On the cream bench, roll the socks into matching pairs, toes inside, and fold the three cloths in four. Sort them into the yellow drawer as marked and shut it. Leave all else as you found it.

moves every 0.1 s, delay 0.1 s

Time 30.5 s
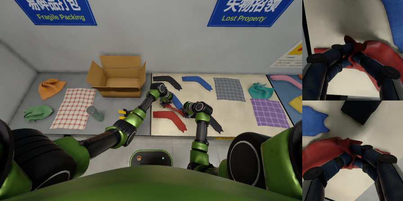C562 R568716334500600500560500420000t500491645i512504647m488505646e555655237 L531716356500600500600500499000t500507646i512494647m488494647e470645283 E500562

R492507487 L492507487
R492507486 L492507487
R492508487 L492508488
R492508487 L492509487
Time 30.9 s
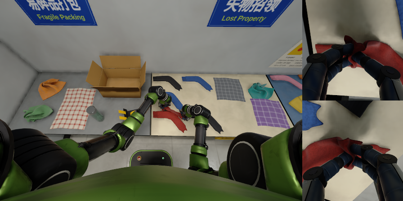C562 R566719330500600500560500420000t500491645i512504647m488505646e554654233 L529718352500600500600500499000t500507646i512494647m488494647e467647280 E500562

R493509488 L492509488
R493509488 L493509488
R493510489 L493510489
R493511489 L494511489
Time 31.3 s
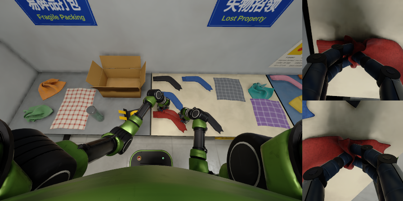C562 R563722326500600500560500420000t500491645i512504647m488505646e554654229 L526722348500600500600500499000t500507646i512494647m488494647e465649276 E500562

R494512490 L494512489
R494512490 L494512490
R495512491 L494512491
R495512492 L495512492
